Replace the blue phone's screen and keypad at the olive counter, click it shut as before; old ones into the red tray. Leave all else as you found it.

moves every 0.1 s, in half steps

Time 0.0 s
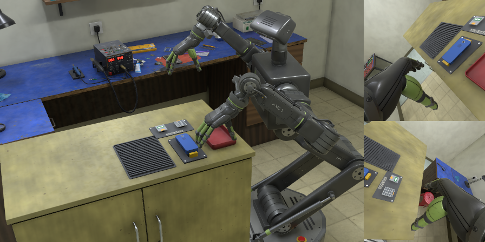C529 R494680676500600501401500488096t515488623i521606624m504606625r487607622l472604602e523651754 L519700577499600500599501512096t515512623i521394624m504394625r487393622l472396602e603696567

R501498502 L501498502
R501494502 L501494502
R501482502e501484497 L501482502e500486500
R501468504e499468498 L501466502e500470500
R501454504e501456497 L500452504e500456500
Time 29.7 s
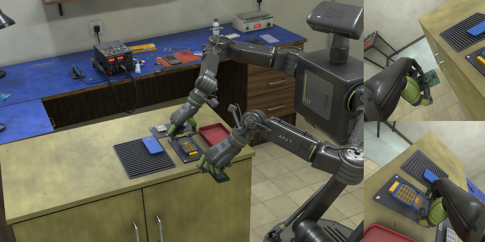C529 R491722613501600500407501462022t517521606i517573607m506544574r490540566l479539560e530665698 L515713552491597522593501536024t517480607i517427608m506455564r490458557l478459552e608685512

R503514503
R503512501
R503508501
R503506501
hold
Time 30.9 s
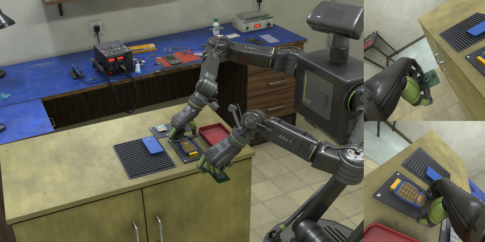C529 R492725613501600500407501462019t517523607i517570608m506544574r490540566l479539560e530667698 L515713551491597522593501536024t517480607i517427608m506455564r490458557l478459552e608685512

Rt500504498i501495498m500500497r500500497l500500497
Rt500505498i501495498l501500497
Rm500500497r500500497
Rt500506498i501493498m500500497r500500497l501501497
Rm500500497
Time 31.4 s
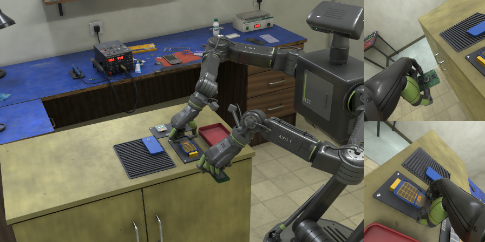C529 R492725613501600500407501462019t517523606i517570607m506544570r491540562l479540555e530667698 L515713552491597522593501536024t517480607i517427608m506455564r490458557l478459552e608685512

R502496499m500500497r500500497
R503490501m500500497r499500497l500500498
R503482501500506500500
R503478501500518500500m500500497r500501497l500500498
R507478502500528500500
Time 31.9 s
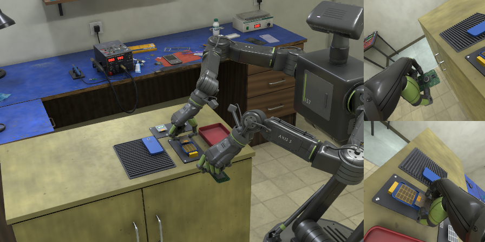C529 R492722613501600500405501468019t517523606i517570608m506544566r490540558l479540553e530665697 L515713552491597522593501536024t517480607i517427608m506455564r490458557l478459552e608685512

R513478506500534500500m500500497l500501498
R521480509500536500500e501480480
R530482510501536502500m500501498r499501499e502478476
R540486515502536499500
R549488518502536499500
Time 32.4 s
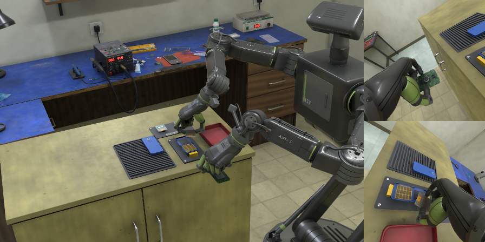C529 R499718616500600500400500504019t517523606i517570608m506545563r490542556l478541551e530660692 L515713551491597522593501536024t517480607i517427608m506455564r490458557l478459552e608686512

R555492522500536500500
R560496524500536500500
R560498522499536498500
R553500521501536497500e502484478
R545504517502536499500e505476473
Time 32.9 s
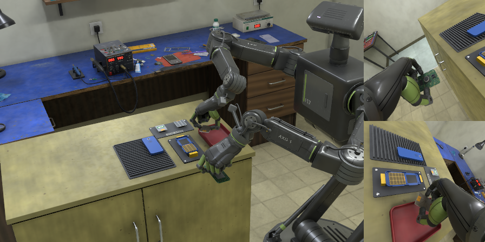C529 R512717621500600500406500533019t517523606i517570608m506545563r490542556l478541551e530657688 L515712552491597522593501536024t517480607i517427608m506455564r490458557l478459552e608686512

R537504514502536499500e506474470
R530508510501536497500e507474467
R520510507499536498500e509474467
R510510505500526500500e505484474
R505504502500512500500e501494487
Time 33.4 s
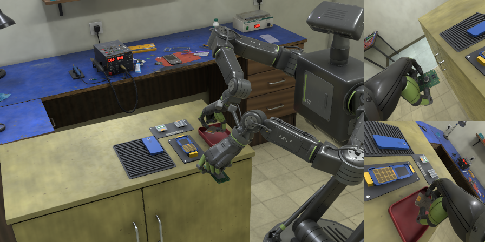C529 R519720623500600500421500561019t517523606i517570608m506545563r490542556l478541551e532651681 L515713551491597522593501536024t517480607i517427608m506455564r490458557l478459552e608686512

L501496502
hold
hold
R501514504
R500530506
R500532506
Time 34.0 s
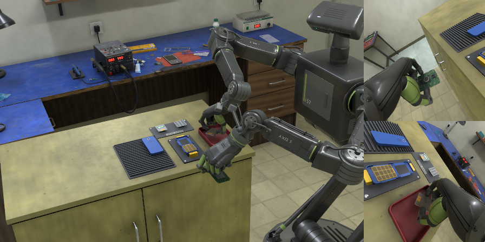C529 R519722624501600500421500561019t517523606i517570608m506545563r490542556l478541551e532652680 L515712551491597522593501536024t517480607i517427608m506455564r490458557l478459552e608685512

R501524504
R503518501
R503512501
R501504502
R501500502
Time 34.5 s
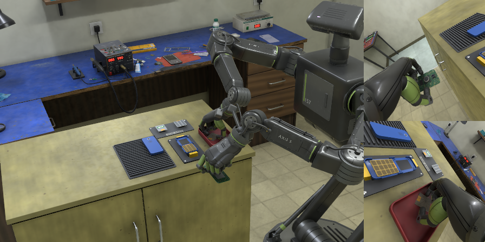C529 R519728624501600500421500561019t517523606i517570608m506545563r490542556l478541551e531655680 L515712551491597522593501536024t517480607i517427608m506455564r490458557l478459552e608685512

hold
hold
Rt501505499i501495498r500501500l500501500
Rt500502500i500498500l500501500
Rt500499500i500501500r500499500l500499500
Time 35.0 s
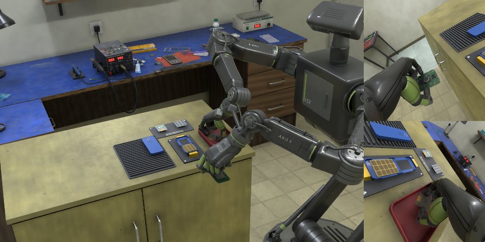C529 R519728624501600500421500561019t517523607i517570608m506545563r490542556l478542551e531655680 L515712551491597522593501536024t517480607i517427608m506455564r490458557l478459552e608685512

Rt499496500i499504500r500499500l500499500
hold
Rm500499504r500499502l501499502
R503496501m500498507r500499506l501499505
R503484501m500499509r500500505l501499504
